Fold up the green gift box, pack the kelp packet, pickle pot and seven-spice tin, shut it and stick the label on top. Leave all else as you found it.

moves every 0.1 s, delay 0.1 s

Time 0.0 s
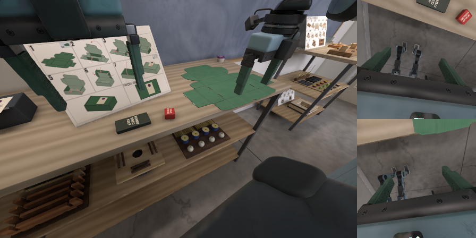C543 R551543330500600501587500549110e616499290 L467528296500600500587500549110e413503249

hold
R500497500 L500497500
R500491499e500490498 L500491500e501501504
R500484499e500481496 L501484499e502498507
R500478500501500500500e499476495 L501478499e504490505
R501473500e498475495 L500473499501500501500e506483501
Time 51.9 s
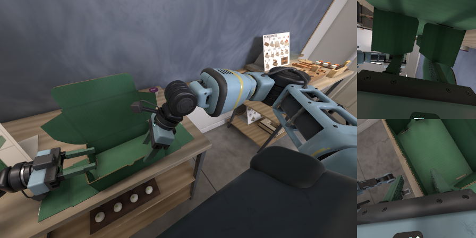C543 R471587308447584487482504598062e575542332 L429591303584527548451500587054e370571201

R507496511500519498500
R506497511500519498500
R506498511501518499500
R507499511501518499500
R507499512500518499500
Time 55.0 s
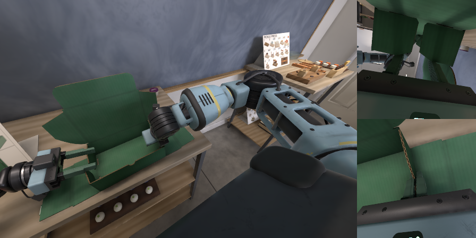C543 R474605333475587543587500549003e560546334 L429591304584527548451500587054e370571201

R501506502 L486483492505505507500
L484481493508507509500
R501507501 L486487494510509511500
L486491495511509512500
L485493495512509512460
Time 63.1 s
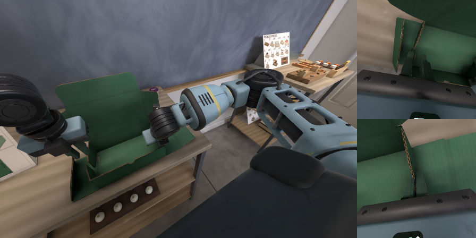C543 R474605334475586544587500549002e560546334 L424584302493599512587500549016e379541236

hold
L500502501
hold
hold
hold
L495495499503501493540
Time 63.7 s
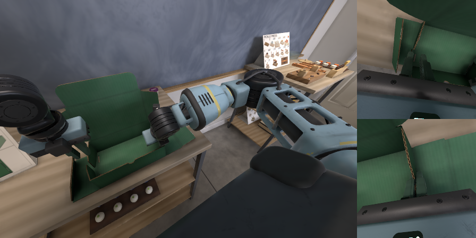C543 R474605334475586544587500549002e560546334 L424584302493599512587500549016e379542236

L491490498505501486540
L489489498506501484540
L490489498506501484540
L489489498506501484540
L489490498506501483540
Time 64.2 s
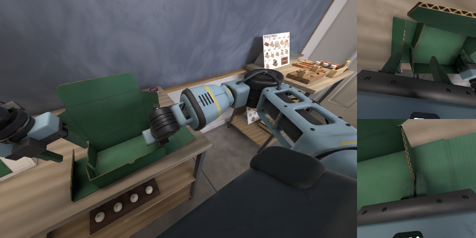C543 R474605334475587544587500549002e560546334 L419578301522595522584471546078e372547223

L489490497506501483532
L489490496506501484500
L489490496506501484500
R501504500499500501500 L489491496506501484500
R501504500497500505500 L489491497506501484500e496508480
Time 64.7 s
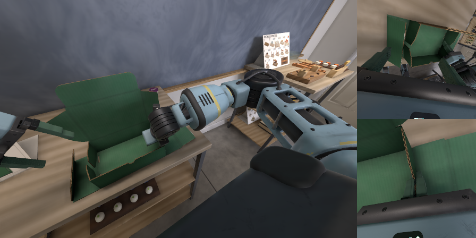C543 R475605334475587543587501549002e560546334 L413573299550581531571441539110e368553210

R501504500494500509500 L490492497506502485500
R501504500493500511500 L493495498504501491500
R501504500493500512500
R501504500492500512500
R502504500493500512500
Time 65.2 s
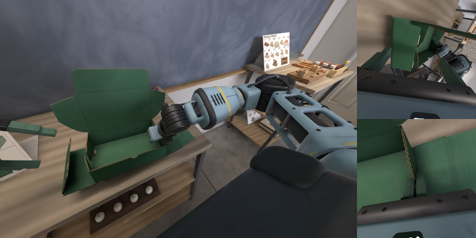C543 R475605334458584534585523548002e572550333 L410571298562571535562429534110e367555205

R501504500496500507500
hold
R500504500499500501500 L500500500
hold
hold
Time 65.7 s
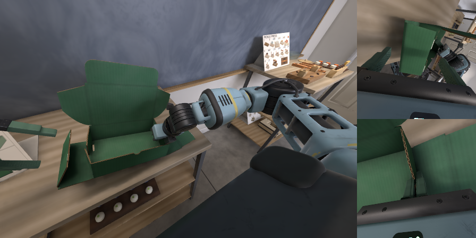C543 R475605334452582531583531546002e576552332 L410571298561571535562429535110e367555205

L511515507
L522530514
L527535516
R500504499500500500500 L525529515
R499504499502500497500 L517518510
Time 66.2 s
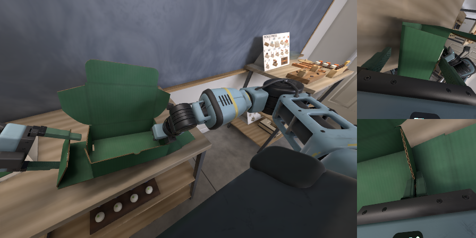C543 R475605334453582531583530546003e576552332 L420584304561571534562430535110e369561211

R499504499503500493500 L507508505
R499504499504500492500 L502504501
R499504499505500492500e482493503 L501503501
R499504499505500491500 L503503502500500499500
R499504499505500490500 L503503502500500499494
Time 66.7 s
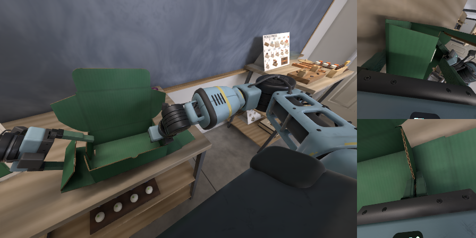C543 R475605334464585537586515549003e568548334 L422587305561571535562430535110e370563212

R499505499506500489500 L504504502
R500505500506501488500 L506504502
R500506500503501490500
L501500501
hold
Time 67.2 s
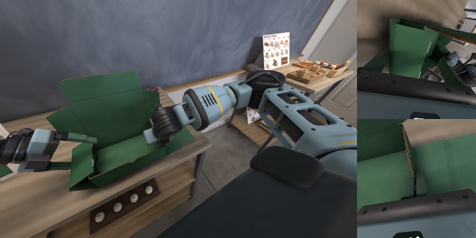C543 R474605334472586543587503550003e562547334 L424589306562571535562429535104e370564213

R501506501500501496500
hold
hold
hold
hold
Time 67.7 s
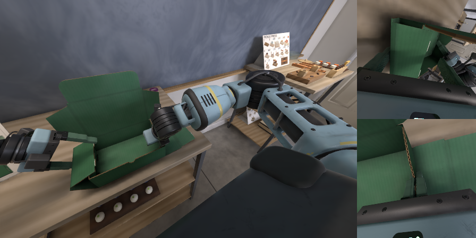C543 R474605334473586543587503550003e561547334 L424589306562571535562429535104e370564213

L503504502498500503465e500495505
L506508504497500505500e501493509
L508509505497500506500e503496512
L508510505497500506500
L506512504496500506500
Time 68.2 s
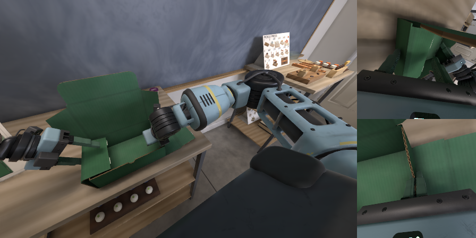C543 R474605334475586544587500549002e560546335 L427592307555577531567437538070e371562218

R500506500499500499500 L504514503495500508492
L502514502493500511500
L501513501492500514492
L500512501492500516500
L499511500493500517492
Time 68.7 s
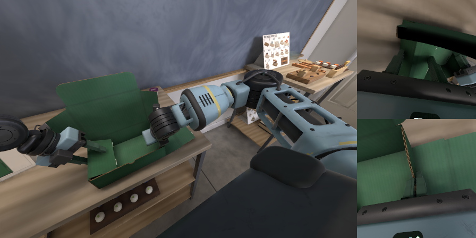C542 R474605334475586544587500549002e560546335 L427598308536591521580459544054e374558227

L498510499495499517500
L499510500496499516493
L498512500496499516500e508490516
L499515500496499515496e509492516
L498516499497499514500
